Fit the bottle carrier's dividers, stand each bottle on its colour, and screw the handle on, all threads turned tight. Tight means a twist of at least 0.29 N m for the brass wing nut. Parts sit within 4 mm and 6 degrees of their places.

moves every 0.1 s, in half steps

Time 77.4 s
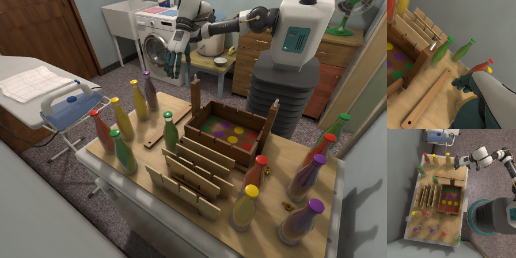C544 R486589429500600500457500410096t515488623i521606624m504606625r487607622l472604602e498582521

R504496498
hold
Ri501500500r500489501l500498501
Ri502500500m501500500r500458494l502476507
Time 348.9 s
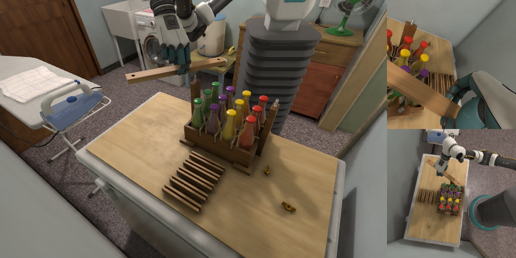C544 R488565385495600504539506408026t514525624i524566626m506567625r490543556l478542551e498559467

R544478462502538504500
R545480463502538504500
R547480464502538504500
R547482469499538503500
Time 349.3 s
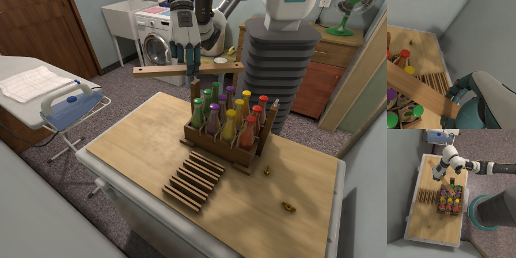C544 R497561377495600507513508401026t514525624i524566626m506567625r490543556l478542551e511564454

R550484474498538501500
R553488482498538501500
R559490490496538500500
R565496498493538499500
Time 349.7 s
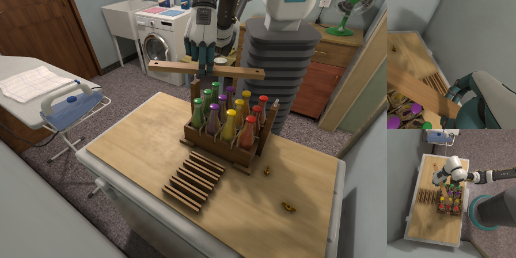C544 R508560373497600505485505401026t514525624i524566626m506567625r490543556l478542551e526568445

R570502509490538498500
R572512517490536498500
R572522526493536499500
R564532532497536499500i499491498m500496499
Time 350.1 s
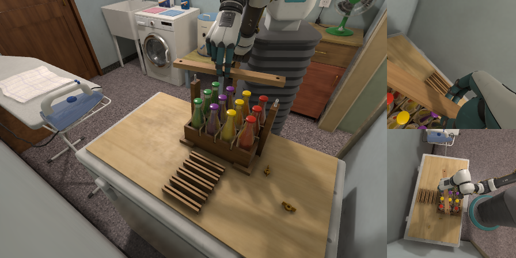C544 R522563376499600500460499408026t514525624i524566626m506567625r490543556l478542551e545576444

R554542534501534497500
R535544528502526499500
R518538516502518499500
R507522506
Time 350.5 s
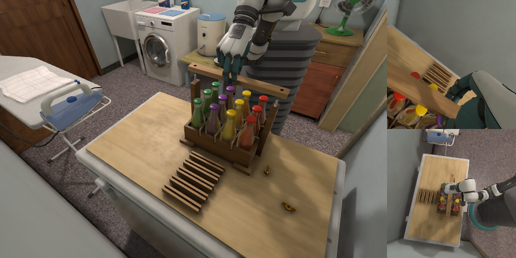C544 R528572381501600500445500416026t514525624i524566626m506567625r490543556l478542551e558583449

hold
hold
R504496503
R504496503
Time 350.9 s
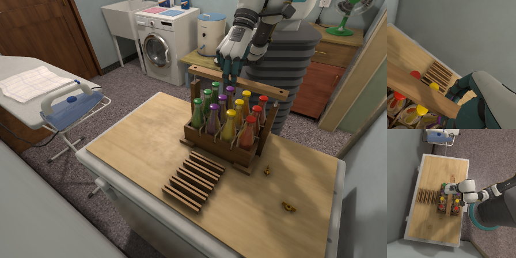C544 R528573381501600501445501416026t514525624i524566626m506567625r490543556l478542551e559583450

hold
R501498502500502500500
R498500501499504498500
R498502501
R498502501497502499500
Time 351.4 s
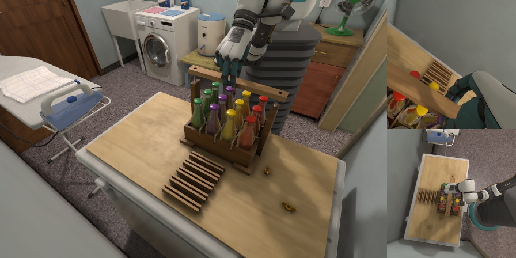C544 R528574380501600500444501417026t514525624i524566626m506567625r490543556l478542551e558584450

R501500502497502499500
hold
hold
R504498503
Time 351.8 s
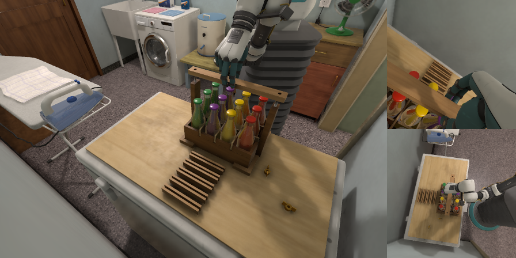C544 R527574380502600499443500418026t514525624i524566626m506567625r490543556l478542551e558584451

R503500501499500498500
R501504502
R502506504
R504508503
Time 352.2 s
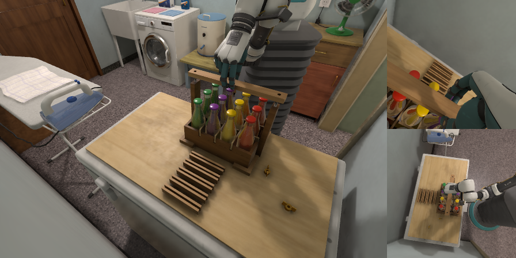C544 R527576380503600499443501418026t514525624i524566626m506567625r490543556l478542551e557585452

R504506503
R503502501i498490497
hold
hold
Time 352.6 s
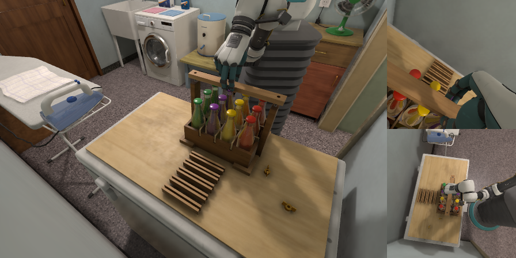C544 R527577380503600499443501418026t514525624i523566626m506567625r490543556l478542551e558586453

hold
R504504503
R504512503
R504518503
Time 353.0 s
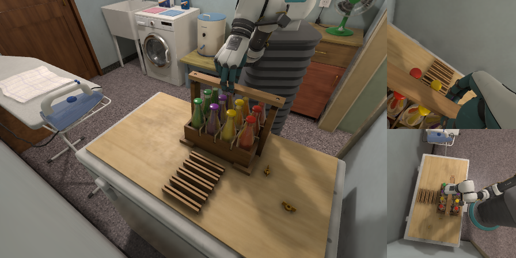C544 R528579380503600499443501418026t514525624i523566626m506567625r490543556l478542551e558586454

R501516502
R501510502
R504504503t502510498i499493498m500497499
Rt501503500i500497500m500499500
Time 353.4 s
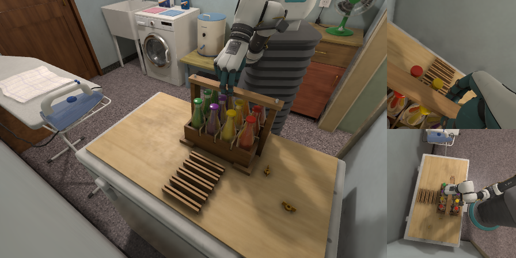C544 R527582380503600499443501418026t514525625i523566626m506567625r490543556l478542551e558588455

Rt500499500i500501500m500501500
R503498501t500497500i500503500m500503500
Rt500495500i500505500m500505500
Rt501492500i500511500m500508500r500498504l500500503
Rt501496500i500508500m500506500r500499504l500499503
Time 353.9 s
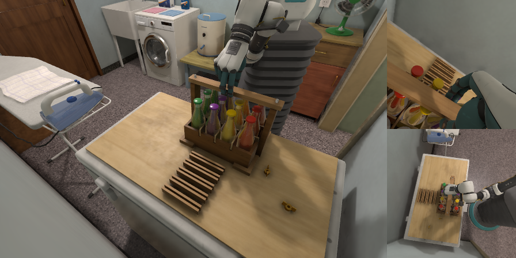C544 R528582380503600499443501418037t514519625i523572626m506572625r490543556l478542551e558588455

Ri500504499r500498507l501498506
Rl500499504
Rt500501500r500500504
Rr500500502l500500502
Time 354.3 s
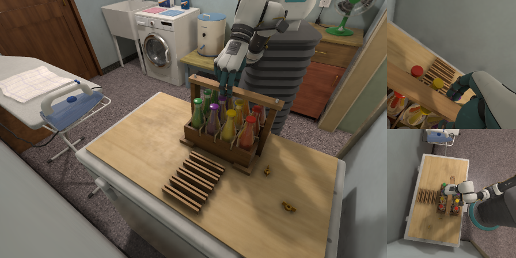C544 R528582380503600499443501418043t515518625i523575625m506575625r490541563l478540557e558588455

Rr500500502
hold
Rr500500502l500500501
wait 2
R502486504l501499501
R502474504
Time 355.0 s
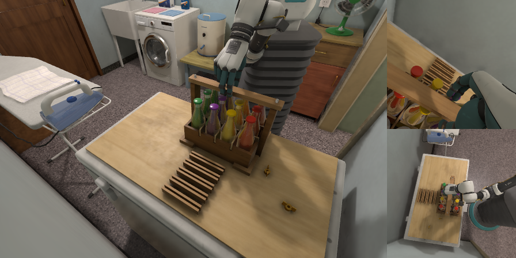C544 R527581380503600499443501418042t515518625i523575625m506575625r490541566l479539559e558588455

R503456501
R503446501
R503450501
R504464503
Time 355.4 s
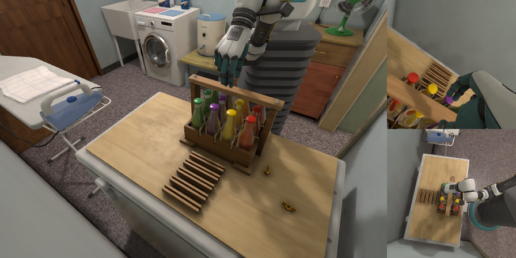C544 R527572380503600499443501418042t515518625i523576625m506575625r490541566l479539560e557583450

R504480503
hold
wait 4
Rt500497500i500504501m500502500r500499501
Rt500488501i500513502m500509501r500496511l500499504
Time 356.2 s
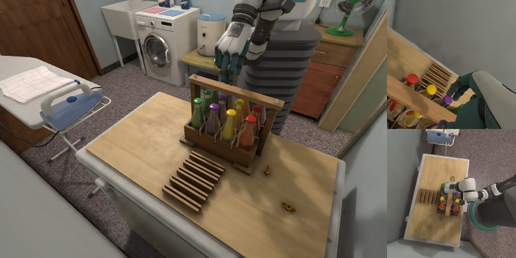C544 R528570380503600499443501418045t515517625i523578626m506576625r490540567l479539560e557582448

Rt500477500i499524500m499520501r498511540l500501526
Rt500474498i498524498m498526500r496544554l497524546
Rt500480497i498515498m498522499r496566542l492559540
Ri499508498r499550519l493564517
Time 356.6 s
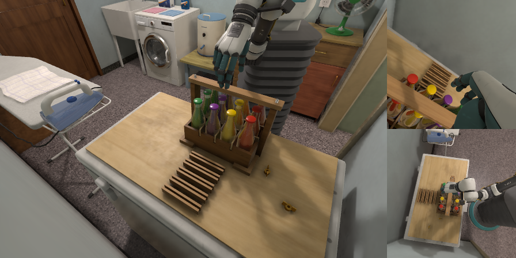C544 R528570380503600499443501418096t515490623i522603625m504604626r486587624l474575610e557582449

Rr501525501l495543498
Rr501512498l499517494
Rl500505497
hold
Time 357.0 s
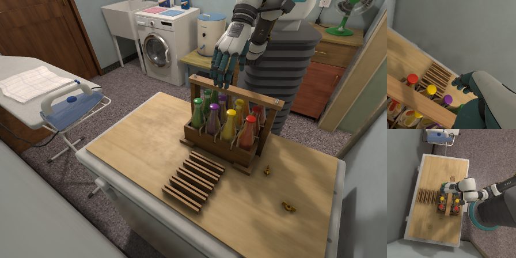C544 R528570380503600499443501418096t515488623i522605624m504606626r487606622l472602603e557582449

hold
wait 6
R503496501t500502501i499499501m500499500r500499500l499501500
R499498494501502502500t500518502i499484502m500488500r500488500l500489505
R496500482501506502500t500517502
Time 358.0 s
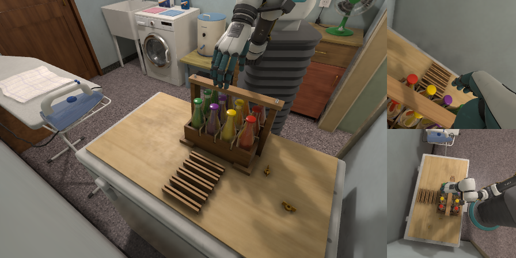C544 R527571380502600499443501418096t515491624i521602625m504603626r487604622l472600605e557582448

R488504461500514504500i500487500m500489499r500489500
R482510442501520506500t500508499i500492499m500489500r500489500l500489502
R475520428504524503500t500510499i500491499m500488500r500488500l500488501
R469526420503526501500t500512499i500488500m500488500r500488500l500489500
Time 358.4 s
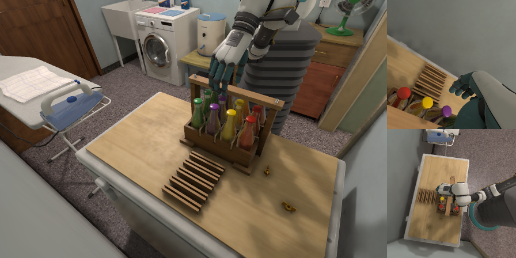C544 R523573369500600501433501426063t515508624i521585625m504587625r487588622l473583610e557577443

R467526425500524500500t500512500i500488500m500488500r500488500l500491499
R473522438498518501500t500511500i500488500m500488500r500488500l500492499
R482514458496514502500t500509500i500495500m500488500r500489500l500496500
R490506474496508502500t500502500i500495500m500495500r500495500l500497500
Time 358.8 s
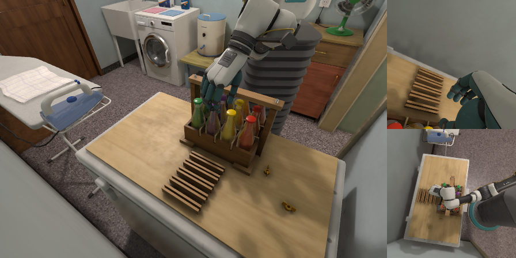C544 R517579355500600501423501436035t515522624i521571625m504573625r487573622l472573609e555570437

R497500488498504501500t500502500m500496500r500496500
Rt501500500i500499500m500499500
Rt501506499i500497499m500498499
Rt500501500i500499500m500499500
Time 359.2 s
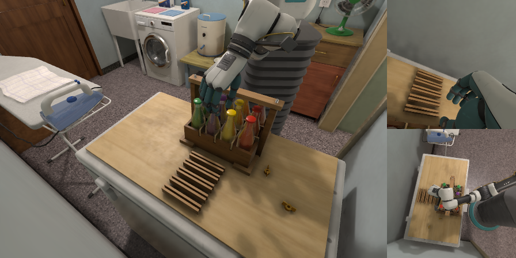C544 R517579354500600501422501437030t515524624i521569625m504569625r487569622l472572609e555569437

Rt500505499i500496499m500498499
Rt500501500i501500500m500500501 B503501502
Rt500506499i500498500m500498500 B509505509
Rt500498501i500502501m500501501 B519510519
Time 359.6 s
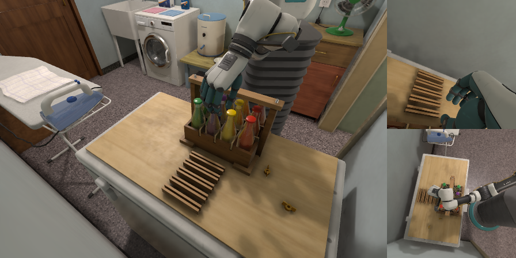C544 R518579352500600500423500436025t515528623i521567625m504568625r487569622l472572609e556569435

Rm500501500 B528516529
B534520535
B537523539
B538523539
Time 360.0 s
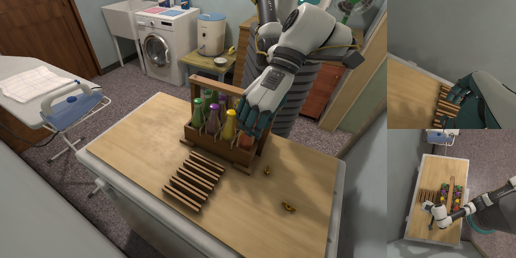C544 R542579329500600501430500429028t515525624i521568625m504569625r487569622l472572609e571569416

B536521536
B530517531
B521512523
B512507514
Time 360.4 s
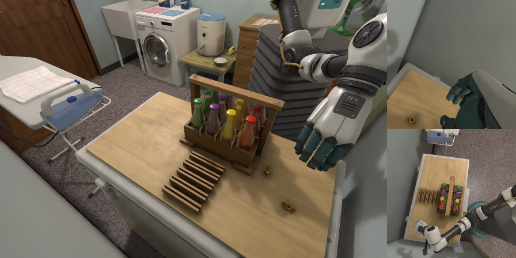C544 R563580311500600501436500423028t515525624i521568625m504569625r487569622l472572609e585569399

hold
hold
hold
hold
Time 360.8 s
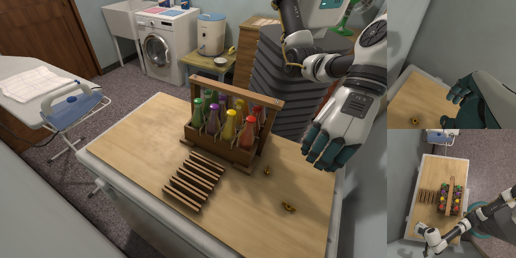C544 R566579310500600500437500422028t515525624i521568625m504569625r487569622l472572609e586569398

hold
hold
hold
hold
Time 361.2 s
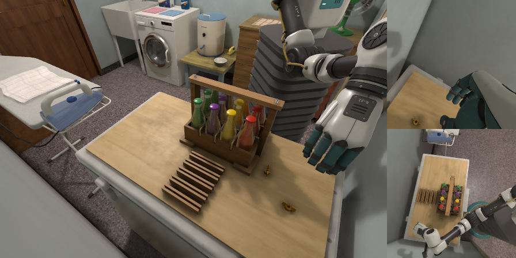C544 R567579308500600501437500422028t515525624i521568625m504569625r487569622l472572609e587569398

hold
hold
R502510504
R503526501
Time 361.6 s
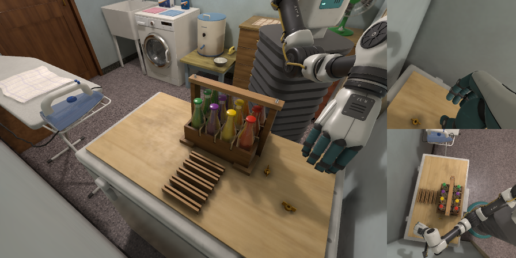C544 R566580309500600500437500422028t515525624i521568625m504569625r487569622l472572609e586569398

R501554502
R500576504
R498596505
R498604505
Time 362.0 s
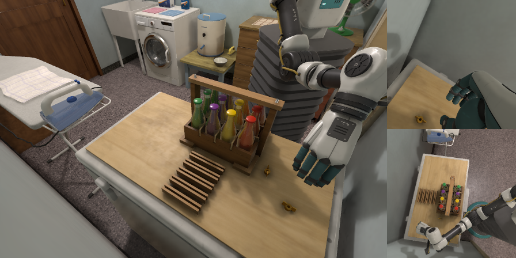C544 R566595309500600501437501422028t515525624i521568625m504569625r487569622l472572609e586575403

R498610505
R500608504
R499602503498502501500
R499590503
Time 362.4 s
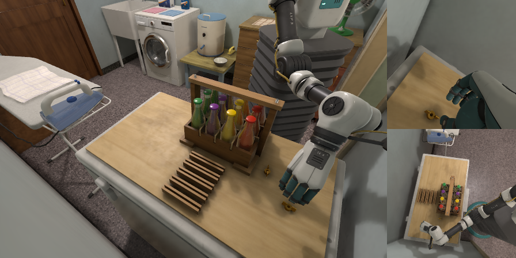C544 R565618309500600501437501423028t515525624i521568625m504569625r487569622l472572609e585581408

R499562503
R502540504
R502516504
hold
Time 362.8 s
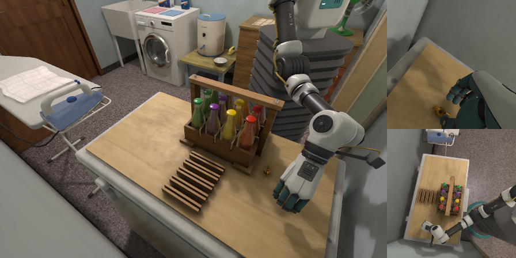C544 R565628310500600500436500423028t515525624i521568625m504569625r487569622l472572609e584582409

hold
hold
hold
R502504499499498498500
R502512499
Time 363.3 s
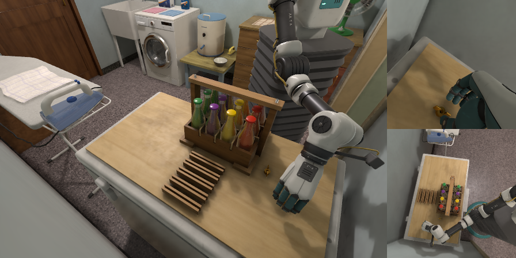C544 R565629309500600500437500423028t515525624i521568625m504569625r487569622l472572609e584582409

R503524501
R503530501
R504528503
R501518502t500505500i500495500m500495500r500495500l500495500
